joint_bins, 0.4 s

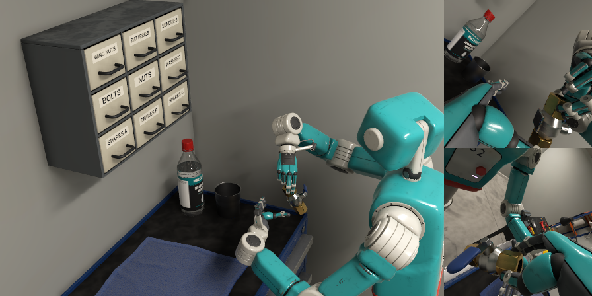R joints 76 29 -42 89 110 -102 -49, 318 -55 224, -1 11 -99, -40 91 10, 20, tips 7 14 82, 13 44 83, 2 44 82, -7 28 37, -15 28 33. L joints 33 12 -20 87 108 -66 34, 342 -30 183, -54 -82 20, -81 56 13, 63, tips 10 25 70, 14 -89 70, 3 -88 71, -8 -88 68, -20 -83 55. Torso joints 484. Camera -73 1053 945, 41 -79 -46, -89 -44 -4

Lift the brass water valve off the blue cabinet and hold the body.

128 128 128 128 128 128 128 14 128 128 128 129 129 129 127 126 126 128 128 128 128 128 128 128 128 128 128 128 128 128 255 128 128 128 128 128 128 128 128 128 128 128 128 128 128 128 128
